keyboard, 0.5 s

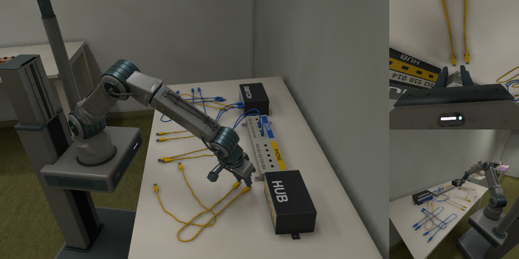R 104 762 854, 29 92 27, -68 0 73, 30. Base. Camera 816, -4 54 84, 100 8 0

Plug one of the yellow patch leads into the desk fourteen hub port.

> d3 f7 w3
